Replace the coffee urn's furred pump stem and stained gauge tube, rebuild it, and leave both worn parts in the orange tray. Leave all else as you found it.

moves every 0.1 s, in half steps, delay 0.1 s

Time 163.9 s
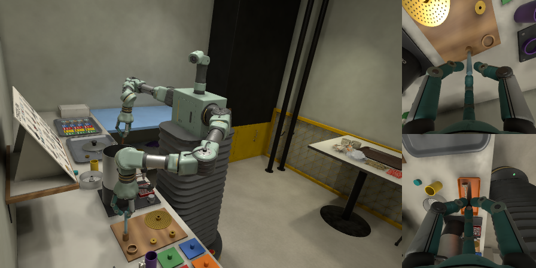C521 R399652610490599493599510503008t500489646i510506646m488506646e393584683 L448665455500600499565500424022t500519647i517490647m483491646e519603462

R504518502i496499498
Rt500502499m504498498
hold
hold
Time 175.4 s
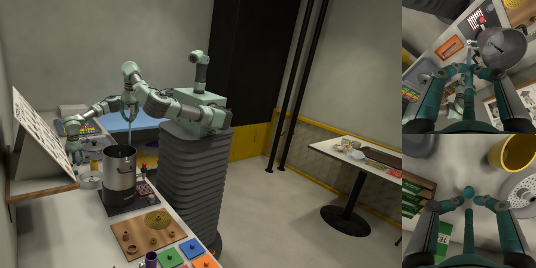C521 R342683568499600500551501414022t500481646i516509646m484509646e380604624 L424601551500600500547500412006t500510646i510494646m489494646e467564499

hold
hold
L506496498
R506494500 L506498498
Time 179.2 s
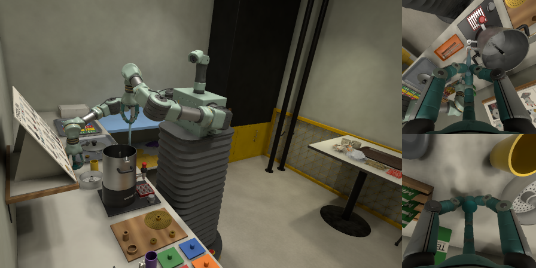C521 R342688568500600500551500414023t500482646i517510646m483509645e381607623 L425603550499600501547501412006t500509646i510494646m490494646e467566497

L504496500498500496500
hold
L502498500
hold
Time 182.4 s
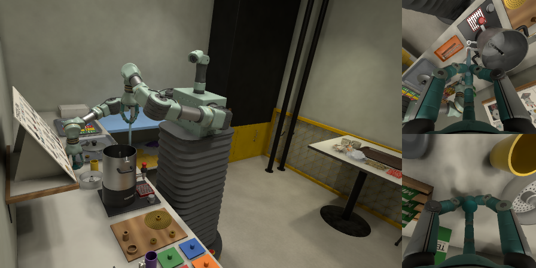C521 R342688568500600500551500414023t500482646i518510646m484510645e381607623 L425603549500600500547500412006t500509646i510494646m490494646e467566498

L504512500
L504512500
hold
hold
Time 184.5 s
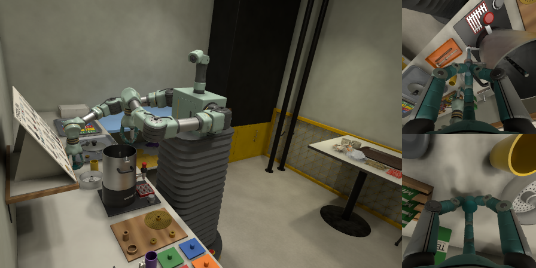C521 R342688568500600500551500414023t500482646i517511646m483510646e381607623 L425632549500600500547500412006t500509646i510494646m490494646e466589495

L502502500
L502508500
L504512500
L504512502
L504508502
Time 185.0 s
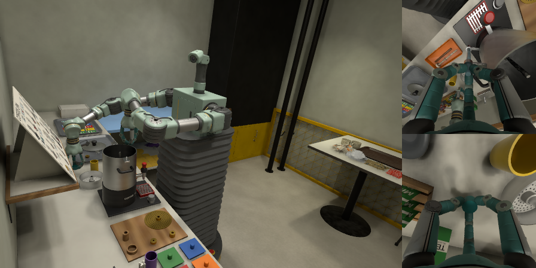C521 R342688568500600500551500414023t500482646i517511646m483510646e381607623 L425633549500600501547500412006t500509646i510494646m490494646e466590495

hold
hold
hold
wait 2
L504502500
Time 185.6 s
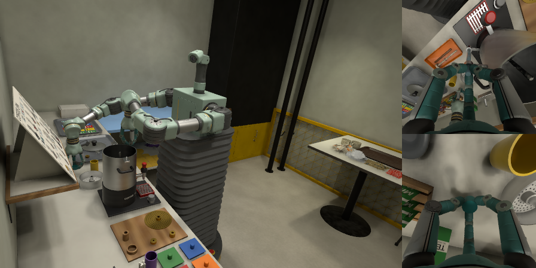C521 R342688568500600500551500414023t500482646i517511646m483510646e381607623 L425634550500600501547500412006t500509646i510494646m490494646e466590495

L504506500
hold
hold
L504500500
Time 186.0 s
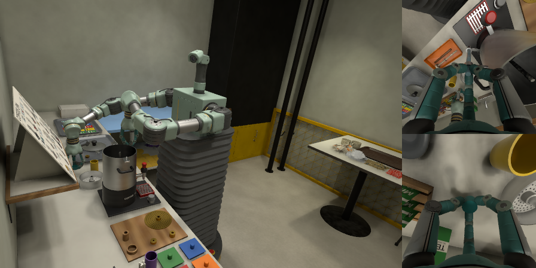C521 R342688568500600500551500414023t500482646i517511646m483510646e381607623 L425635550500600500547500412006t500509646i510494646m490494646e466591495

Rt501514493i481488489m518492491
hold
hold
R504482500 Lt500493497i489505494m510506494
R504462500 Lt500501500i499500500m501500500
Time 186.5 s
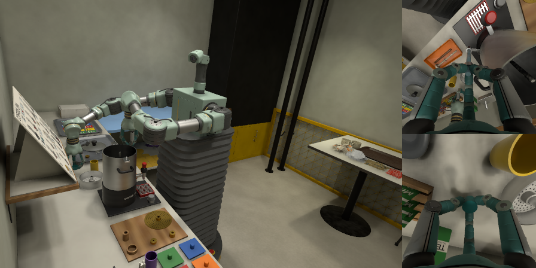C521 R342688568500600500551500414023t500482646i518510646m484510646e381607623 L425635550500600500547500412006t500509646i510494646m490494646e467591495

R502426500498494500500 Lt500502500i501499500m499499500
R502392500498486500500 Lt500502500i502499500m498498500
R504362502500470500500 Lt500503500i503498500m497498500
R506342502500454500500 L502496500t500506500i504498500m496497500
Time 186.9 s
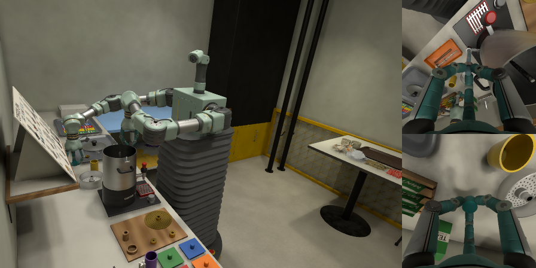C521 R342677568500600499555499417023t500482646i518510646m484510646e379598627 L425635550500600501547500412011t500512647i512493646m488493646e467591495

R512330499500436500500 L502484500m495497501
R518326499500424500500 L504468498i502499500m498499500
R532326496500416500500 L506440496
R546332496500414500500 L511420489m501501500
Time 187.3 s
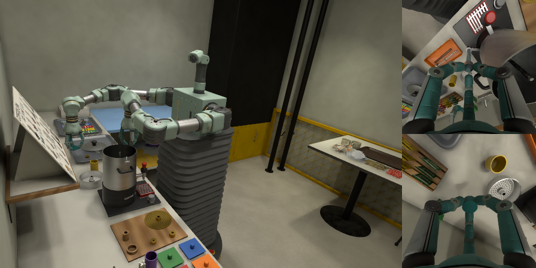C521 R343650568500600499580500441023t500482646i518510646m484510646e378582630 L425633549500600501547500412020t500517646i515491647m484490646e466588495

R569346491500414500500 L530424468
R591366489500416500500 L554444442
R619400483500416500500 L581468407500496500500
R641434479500416500500 L599484384e602504400
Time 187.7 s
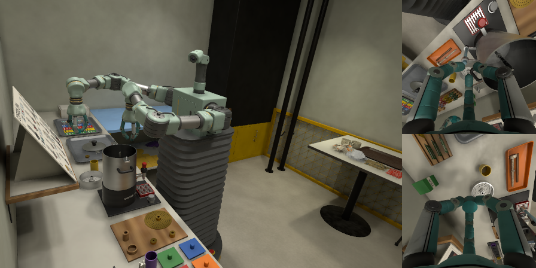C521 R354626566500600499599500484023t500482646i518510646m484510646e380568633 L430622544500600500547500412019t500518646i516491647m485491646e473581488

R659464476502416500500t501514493i480489489m517490491 L610494369500492500500
R666482471502414500500 L614498367500492500500
R670492467500414500500 L616498367500492500500
R670496463500414498500 L616498367500492498500
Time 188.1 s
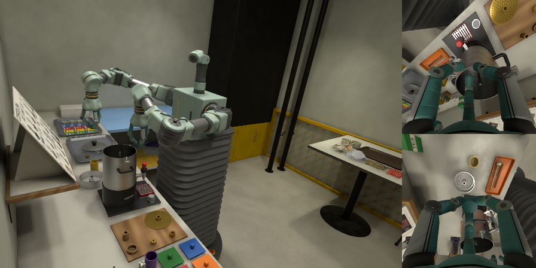C521 R378620562500600500595500532023t500482646i517510646m483510646e381563632 L447621523499600501551501414019t500518646i516491647m485491646e494583470

R669498459500416498500 L616498367498492498500
R667498457500422498500 L616500367498490498500
R659500455500436500500 L616504367498490500500
R645504459500452500500 L614510367500490500500
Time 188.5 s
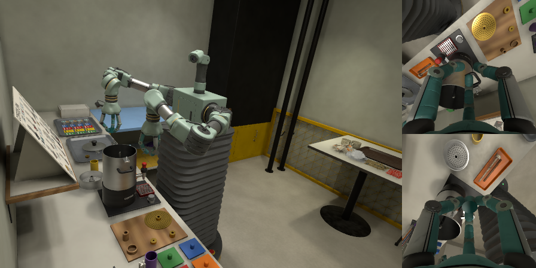C521 R405620555500600500571500571023t500482646i517511646m483510646e382562620 L465621501499600500555501416019t500518646i516491647m485491646e523582460

R616522467500470500500 L610528371500492500500
R580544478500484498500 L607548377500492498500
R545554488 L596576388498492498500
R518550497 L585600403498492498500
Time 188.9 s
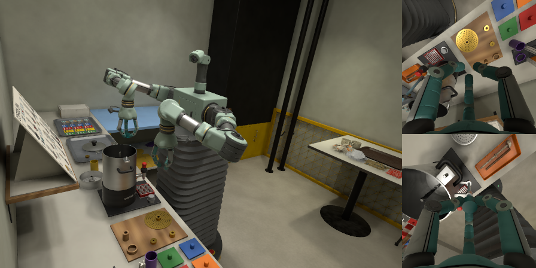C521 R424624549500600500557500582023t500482646i517511646m483510646e384564608 L483627480499600501559501419019t500518646i516491647m485491646e551585459

R504532504 L566626425498490500500
R500516504 L552644444498492500500
L535658463498492500500
L522664478498494500500
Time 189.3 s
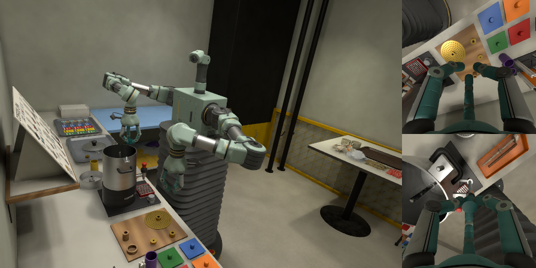C521 R425630549501600500557500582023t500482646i517511646m483510646e384567607 L494647467500600501563501422019t500518646i516491647m485491646e565594463

L511660491
L504648500
L502614504498498500500
L500578504
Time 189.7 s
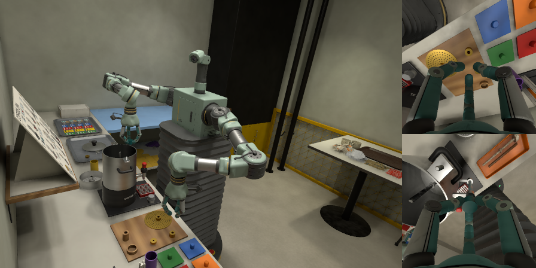C521 R425630549501600500557500582023t500482646i517511646m483510646e384568607 L496673465500600500564500424019t500518646i516491647m485491646e565604464

L500542504
L500518504
Rt501514493i480488488m518492490
hold
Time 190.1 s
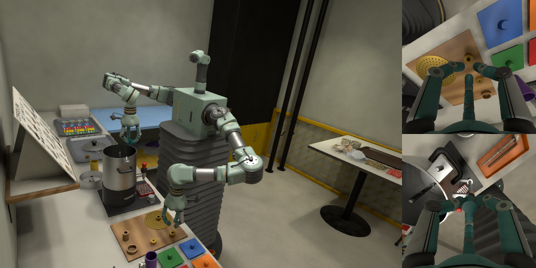C521 R425630549501600500557500582023t500482646i517511646m483510646e384568607 L496681465500600500565500424019t500518646i516491647m485491646e565607465

hold
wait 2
R498498504 L498496504
R496500506 L496494506
hold
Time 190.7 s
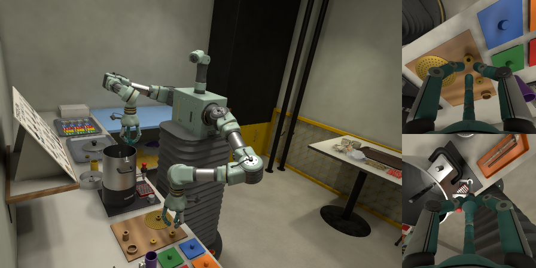C521 R425630549501600500557500582023t500482645i518510646m484510645e384568607 L496681465500600500565500424019t500518646i516491647m485491646e564607465

hold
R500498504
hold
hold
R502504504498500502500 L502512502t500506500i505497500m495497500
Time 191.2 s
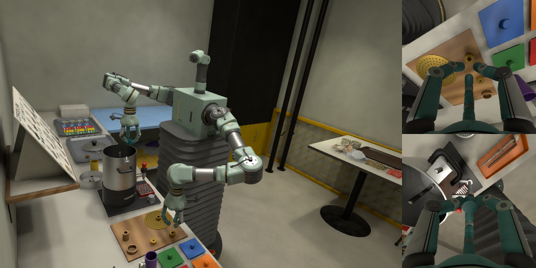C521 R424630550501600500557500582023t500482645i518510646m484510645e384568607 L495681465500600500565500424019t500518646i516491647m485491646e564607465

R502512504 L502528502t500508500i507496500m493496500
R502518504498498502500t501514493i479489488m517491491 L502552502
R502518502 L502568502
R502512502 L502566502
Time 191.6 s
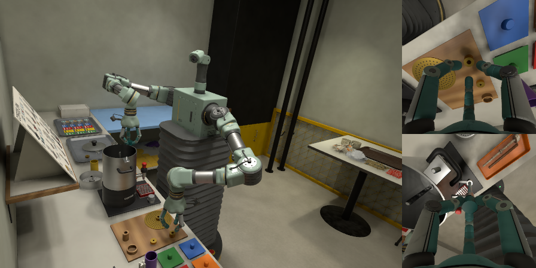C521 R425633550500600499557501582023t500482645i517511646m483510646e383569607 L495688465500600500565500424034t500525647i522488647m479488646e563610465

Rt501513493 L502550502
Rt501513493 L500526502500500500500
R500498504t501513493 L500510504
Rt501513494
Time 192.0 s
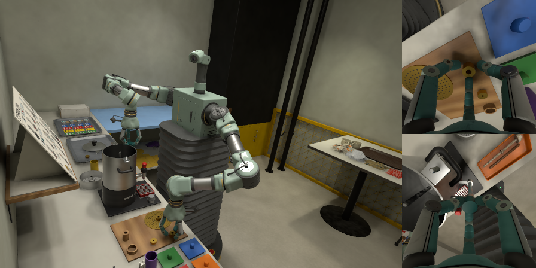C521 R425634550499600499556501583023t500482645i517511646m483510646e383570607 L495695465500600500565500424035t500526646i522487647m478487646e562613466

hold
hold
R500504502t501513494i481489489 Lt500496500i496502500m503502500
R500510502500502498500t501512494m516492492 Lt500495500m504502500
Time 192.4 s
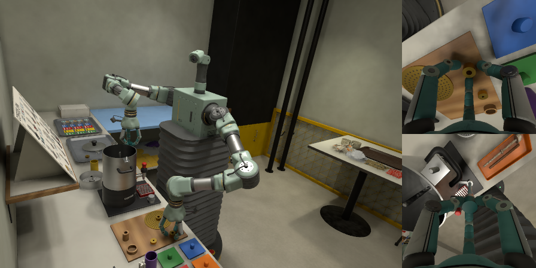C521 R425634550500600499556501583023t500482645i517511646m483510646e383570607 L496695465500600500565500424034t500525646i522487647m478487646e562613466

R500512502t501512495i482490490m515492493 Lt500495500i496502500m504502500
Rt501511495m514493493 Lt500495500i496502500m504502500
Rt501511495i483491491 Lt500495500i496502500m504502500
Rt501511495 Lt500495500i496503500m504502500
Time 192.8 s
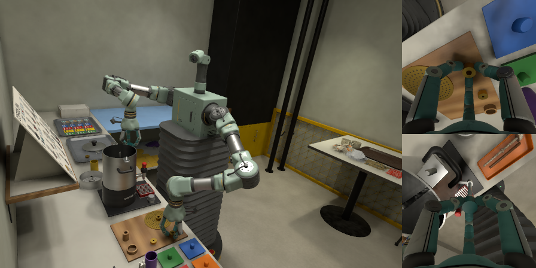C521 R425635550500600499557501582023t500482645i517511646m483510646e383571607 L496695465500600500565500424023t500519647i517490647m483490647e562613466

Lt500500499i495503500m500501500
L500496502t500496498i494504497m506504497
Rt501510495m514493494 L500482502t500491495i488507493m512508493
L500466502t500490496
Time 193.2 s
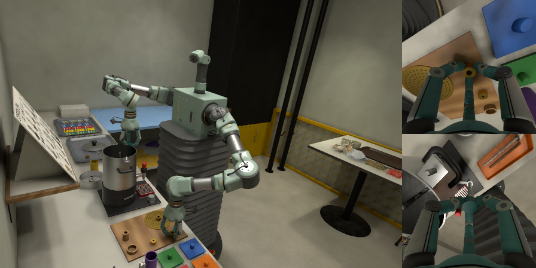C521 R425635550500600499557501582023t500482645i517511646m483510646e383571607 L496694465500600500565500424020t500518646i515492647m483491646e562613466

L500450502i490505494m512506494
L498446502i490504495
L500458502t500491496i489505495m513507494
L500474502t500490496i487506494m514509493
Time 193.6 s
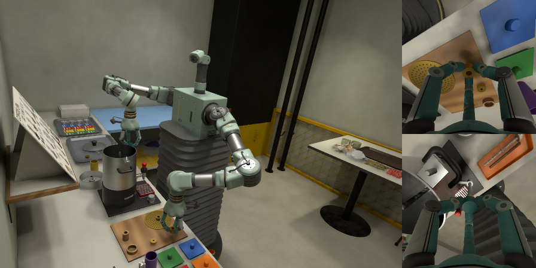C521 R425635550500600499557501582023t500482645i517511646m483510646e383571607 L495687465500600500565500424019t500517646i515492646m484490646e564610465

Lt500489495i486507493m515510492
Lt500488495i485508492m516510491
hold
Lt500488494
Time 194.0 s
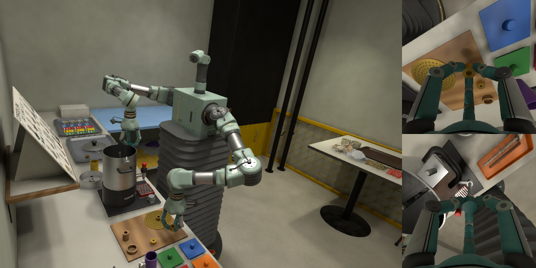C521 R425635550501600499557501582023t500482645i517511646m483510646e383571607 L496686465500600500565500424019t500517646i515492646m484491646e564609465

R500500504498514500500t501510496
R500500504498538500500
R500500504500568500500
R500500502500592500500
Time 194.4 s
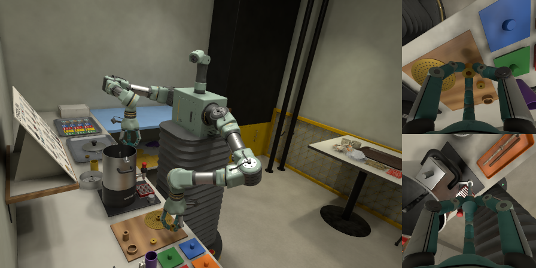C521 R425635550500600498569501572023t500482646i517510646m483510646e383572607 L496686465500600500565500424019t500516646i515492646m484490646e564609465

R500500502500608500500
R500500502500614500500
R500500502500612500500
R500500502500602500500
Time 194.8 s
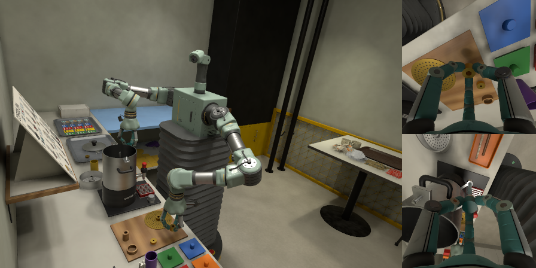C521 R425635550500600499598501520023t500482646i518510646m484510646e382576606 L496686465500600500565500424019t500516646i515492646m484490646e564609465

R500500502500580500500 Li485507492
hold
R502500502500524500500
hold
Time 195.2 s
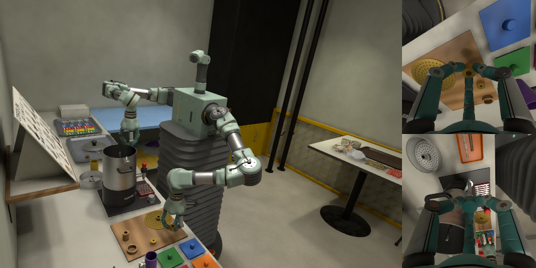C521 R425635550499600499599501486023t500481646i518510646m484510646e382579606 L496686465500600500565500424019t500516646i515491646m484490646e564609465

hold
Rt501511495m512493493
Rt501508497i487494494m509494496
Rt500503499i495498498m503498499
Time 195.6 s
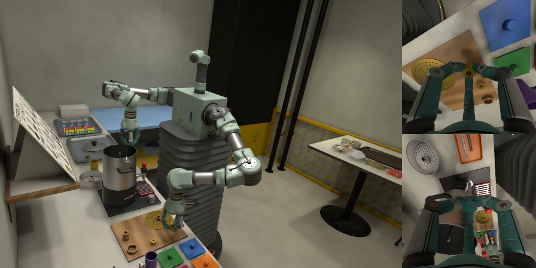C521 R425635550499600499599501484023t500481646i518510646m483510646e382579606 L495686465500600500565500424019t500516646i515491646m484490646e564609465

Rt500499500i501500500m500501500
Rt500498500i502501500m498501500
Rt500497500i502502500m497502500
R500500502i502502500
hold
Ri500500499m496502501
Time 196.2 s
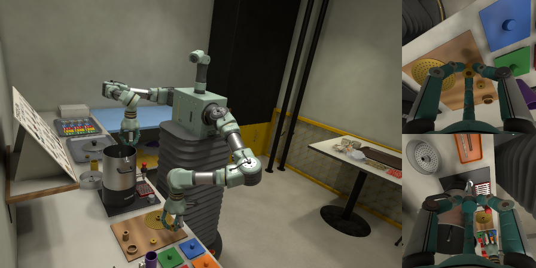C521 R425635550499600499599501484029t500477646i521512646m483511646e382579606 L496686465500600500565500424019t500516646i515491646m484490646e564609465

Ri499500500m496503501
Rm495503501
Lt499489495i485506492m517511490
R502490502m495503501
R502480502m494503501
R502472502
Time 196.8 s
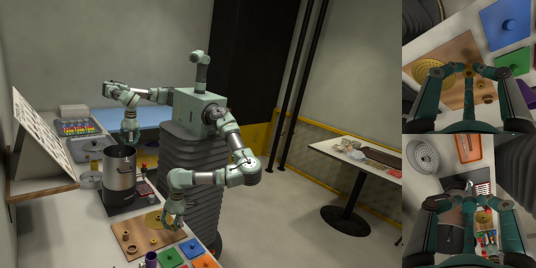C521 R425635550499600499599501484031t500477646i520512646m480513646e382578606 L495686465500600500565500424019t500516646i514491646m483491646e564609465

R500468502500494502500
R500476504500466500500
R500486506500430500500t500499500i501500500m499500500
R500494506500392500500t500498500m501499500
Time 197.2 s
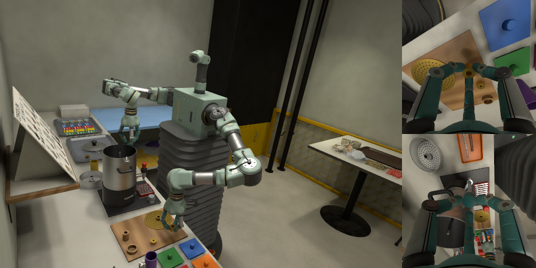C521 R425631550499600499600501499033t500477646i520512646m477514646e383575606 L496686465500600500565500424019t500516646i514491646m483491646e564609465

R500498504500368500500
R500498504500366500500i501501500
R500498502500380500500t500499500
R500498504500418500500
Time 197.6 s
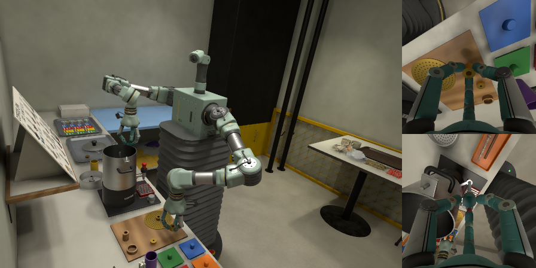C521 R425631550500600499576501565034t500475646i522512646m478513646e383570607 L496686465500600500565500424019t500516646i514491646m483491646e564609465

hold
R500498504
hold
hold
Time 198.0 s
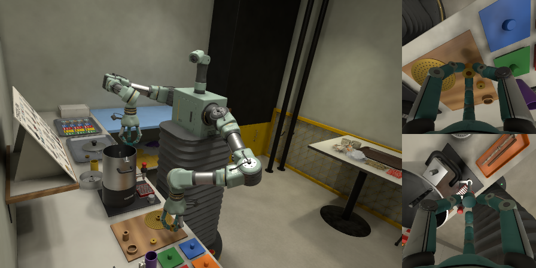C521 R425631550500600499563501578035t500475646i522513646m478513646e383569608 L496686465500600500565500424019t500516646i514491646m483491646e564609465

hold
Rt500504500i497498500m504498500
hold
Rt500504500i497498500m504498500
Rt500503500i497498500m503498500
Rt500502499i497498499m503498499
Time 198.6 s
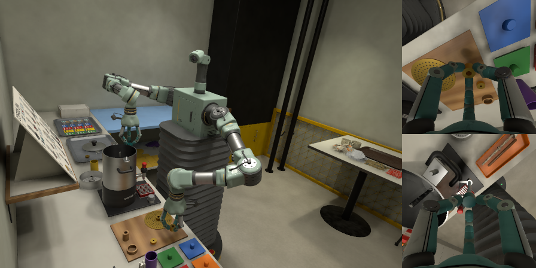C521 R425631550500600499563501578026t500479646i519511646m482511646e383569608 L496686465500600500565500424019t500516646i514491646m483491646e564609465

Rt500502500i498499500m502499500
Rt500503499i496498498m504497498
Rt500507498i491495496m509494496
Rt500501500i499499500m502499500
Rt500504499i495497498m506497498
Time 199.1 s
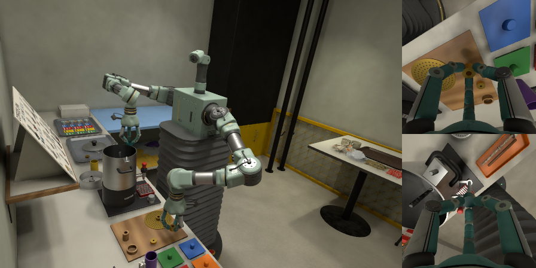C521 R425631550500600499563501578013t500485645i512507644m488507644e383569608 L496686465500600500565500424019t500516646i514491646m483491646e564609465

R500498504500490500500t500496502i505503503m495503503
R500496504500472500500m495503502
R500496502500442500500 Lt499489495i486507493m518509490
R500496502498406500500
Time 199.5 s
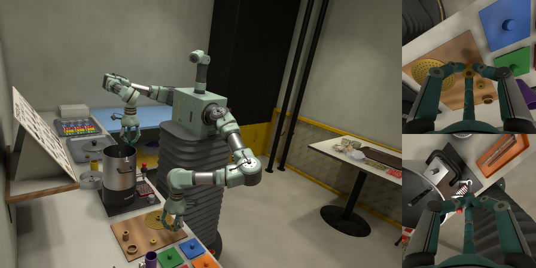C521 R425631550500600499556501583019t500482646i515509646m485509646e383568608 L496686465500600500565500424019t500516646i514491646m483491646e564609465

R500498502498378500500
R502498504500362500500
R500498504500354502500
R500498504500352502500 Lt499489495i486506493m517511490
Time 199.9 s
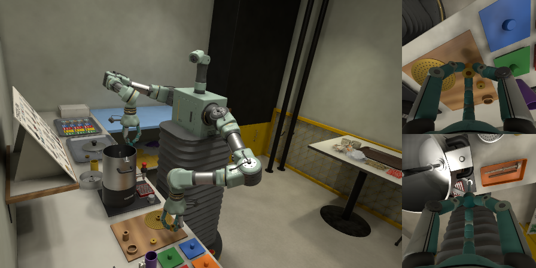C521 R425631550501600499494501600022t500481647i516510646m484510646e384564608 L496686465500600500565500424019t500516646i515491646m484490646e564609465

R500498502500350502500 Lt499489495
R502498502500350500500 Lt499489495
R500498502500350500500 Lt499489495
R500496504500352500500 Lt499489495
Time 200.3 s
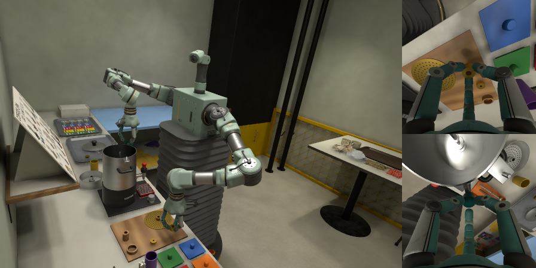C521 R425631550500600500422500563022t500481647i517510646m484510646e386560607 L496686465500600500565500424019t500516646i515491646m484490646e564609465

R500496504500352500500 Lt499489495
R500496504500352500500 Lt499489495
R500498504500350500500 Lt499489495
R500498502500350500500 Lt499489495
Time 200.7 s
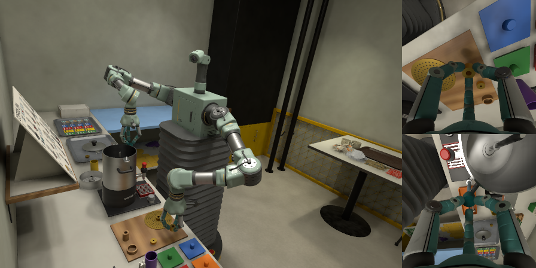C521 R425631550500600501401500486022t500481647i517510646m484510646e387556607 L496686465500600500565500424019t500516646i515491646m484490646e564609465

R500498502500352500500 Lt499490495
R500498502500352500500 Lt499490495
R500496504500368500500 Lt499490495
R500496504500394500500 Lt499489495
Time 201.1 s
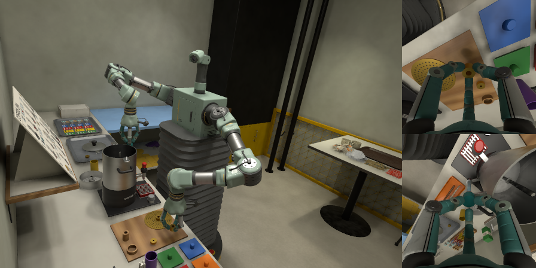C521 R425631550500600501444500417022t500481647i517510646m484510646e388554607 L496686465500600500565500424019t500516646i515491646m484490646e564609465

R502500504500430500500 Lt499489495
R502506504500462500500 Lt499489495
R500510504 Lt499490495
R500512502 Lt499490495
